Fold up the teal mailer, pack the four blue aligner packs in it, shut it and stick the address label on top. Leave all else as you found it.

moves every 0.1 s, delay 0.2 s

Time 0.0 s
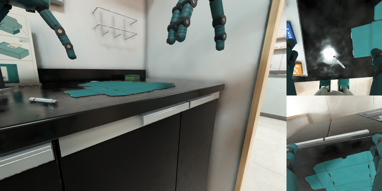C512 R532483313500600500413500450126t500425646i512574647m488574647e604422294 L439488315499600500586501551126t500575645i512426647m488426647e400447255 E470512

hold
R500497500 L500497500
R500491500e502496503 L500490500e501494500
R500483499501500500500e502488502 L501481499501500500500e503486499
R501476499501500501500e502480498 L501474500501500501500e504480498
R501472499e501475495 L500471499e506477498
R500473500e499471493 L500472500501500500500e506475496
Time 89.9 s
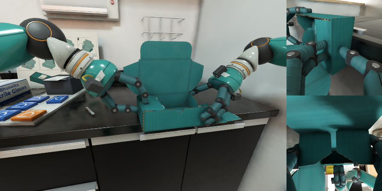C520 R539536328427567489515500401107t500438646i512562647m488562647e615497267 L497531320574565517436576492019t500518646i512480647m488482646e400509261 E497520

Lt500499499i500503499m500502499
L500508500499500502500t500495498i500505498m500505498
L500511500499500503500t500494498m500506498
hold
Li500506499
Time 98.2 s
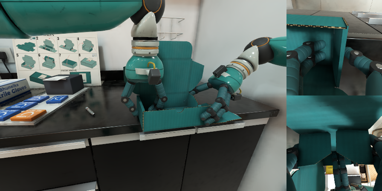C520 R539536328427567489515500401107t500437645i512561648m488562647e615497267 L502536320499600510402500482029t500524646i512477646m488477646e435485284 E497520

Rt500512502i500486502m500491501
Rt500511502i500487502m500492501 Lt500498500i500502500m500502500
Ri500488502m500493501 L499500500t500495498i500503499m500503499
Rt500510502 L498500500500500499500t500490497i500507498m500507498
Lt500495498i500503499m500503499
Ri500489502 L498500500500500499500t500496499i500503499m500503499
Rm500494501 L499500500500501498500t500496499i500503500m500503500
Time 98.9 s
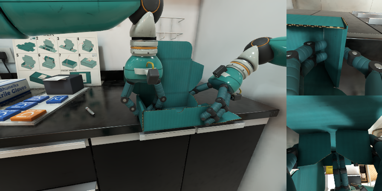C520 R539536328427567489515500401109t500436645i512562648m488562647e615497267 L501536320499600510402501482021t500518644i512480645m488481645e434485284 E497520

L498500500i500504500
L498499501499500499500t500495499i500505499m500504499
L498499501499500499500t500494499i500505499m500505499
Lt500494498i500506498m500506498
Lt500493498i500506499m500506499
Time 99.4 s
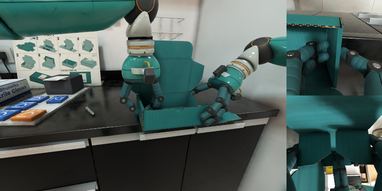C520 R539536328427567489515500401109t500436645i512562648m488562647e615497267 L500536320502600509402503482014t500515644i512483645m488484645e432485284 E497520

Lt500493498i500506499m500506499
Lt500492497i500505499m500505499
Lt500491497i500505499m500506499
L500500500t500490496i500505498m500506498
L498500499500500498500t500489496i500505498m500506498
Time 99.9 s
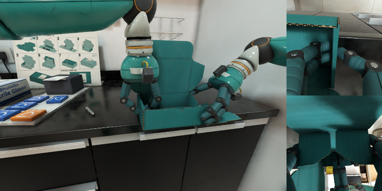C520 R539536328427567489515500401109t500436645i512562648m488562647e615497267 L500536320502600509402503482005t500512643i512489644m488489644e432485284 E497520

Li500506498m500507497
L499500500t500489496i500507498m500508497
Lt500488495i500509497m500510496
Lt500487494m500511496
Lt500486493i500511496m500512495
Lt500485493m500513495
L500500500t500484492i500512495m500513494
L500501500
L500503500t500482491i500513494m500515493
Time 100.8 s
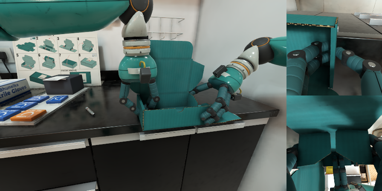C520 R539536328427567489515500401109t500436645i512562648m488562647e615497267 L499536320504600509402505482001t500509644i512491645m488491645e430486283 E497520

L500505500
L500505500
L500507500
L500509500500500500500
L500510500
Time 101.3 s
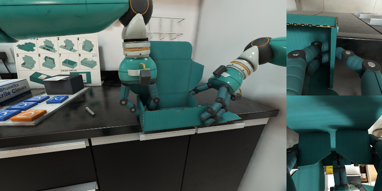C520 R539536328427567489515500401109t500436645i512562648m488562647e615497267 L499537320504600509402505482000t500508644i512491645m488491645e430486283 E497520

hold
hold
L500509500
Rt500518502i500483502m500488502
Rt500527502i500476502m500481502
Rt500528502i500475502m500481502
Rt500529501i500474501m500480501
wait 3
L501508500t500484492i500512495m500512495
L502508500499500501500t500488495i500509497m500509497
L502507500t500496498i500503499m500503499
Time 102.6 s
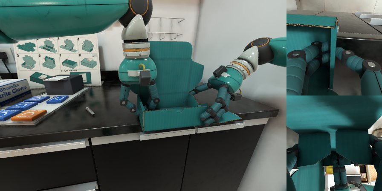C520 R539536328427567489515500401107t500437645i512561648m488561647e615497267 L499537321504599510402506483000t500508643i512491645m488491645e430487283 E497520

L503506500499500501500t500501500i500499500m500499500
L503505500t500502500i500498500m500498500
L504502501500500501500t500499500i500499500m500499500
L504499501t500499499i500498500m500498500
L504498500500500502500t500501499i500496500m500496500
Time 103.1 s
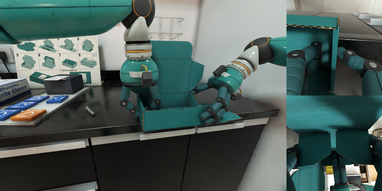C520 R539536328427567489515500401107t500437645i512561648m488561647e615497267 L500538320503600509402504482005t500512644i512490645m488490645e431487283 E497520

L504497500t500507500i500492501m500493501
L504497500501500501500i500494501
L503497500501500501500t500510500i500492501m500492501
L503498500500500502500t500508500i500494501
Lm500495501
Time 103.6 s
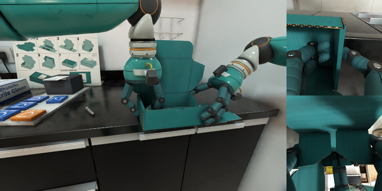C520 R539536328427567489515500401107t500437645i512561648m488561647e615497267 L501536321500600510402502482019t500519645i512483645m488484646e434485284 E497520

Lt500500501
hold
Lt500497500
Li500499500
Lt500499500
hold
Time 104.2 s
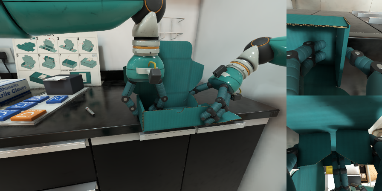C520 R539536328427567489515500401107t500437645i512561648m488561647e615497267 L502536321498600510402500482030t500524645i512478646m488478647e435485284 E497520

hold
hold
hold
L500501500
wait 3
L499500500500500499500t500498500i500501500m500502500
L498500500t500493498i500505499m500505499
L497500500500500499500t500498500i500501500m500501500
L497500500t500492498i500506499m500506499
L498500499499500499500t500486495i500510497m500511496
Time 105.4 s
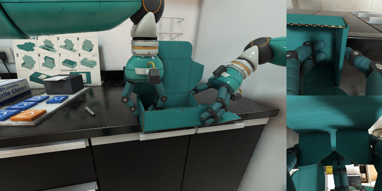C520 R539536328427567489515500401107t500437645i512561648m488561647e615497267 L502536321499600510402501482028t500523646i512477646m488478647e435485284 E497520

L498500499499500498500t500485494i500512496m500513496
Ri500472501m500479502 L498500499t500484493i500512496m500512496
L499499500500501498500t500486494i500509497m500509497
Lt500485493i500509497m500510496
Lt500486494
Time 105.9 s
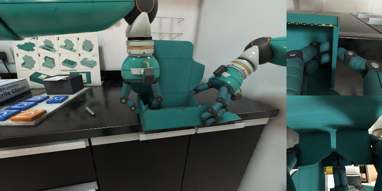C520 R539536328427567489515500401107t500437645i512561648m488562647e615497267 L500536320501600509402503482002t500510642i512490643m488491643e432485284 E497520

L501500500t500487495m500510497
Lt500486493i500509496m500511496
Lt500484492i500511496
L500500500m500512495
L498500499500500499500
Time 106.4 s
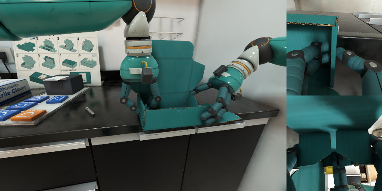C520 R539536328427567489515500401107t500437645i512561648m488561647e615497267 L500536321502600509402504483001t500509643i512491643m488491644e431486284 E497520

hold
L499500500500500499500
L499502500
L500504500
L500506500t500484492i500512495m500514494e499499500
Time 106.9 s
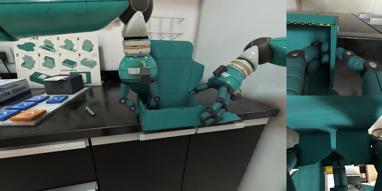C520 R539536328427567489515500401107t500437645i512561648m488561647e615497267 L499536320504600509402506483001t500509643i512491644m488491644e430486283 E497520

L500508500
L500509500
hold
hold
Rt500526501i500473501m500480501
Rt500512502i500487502m500491502 Lm500512495
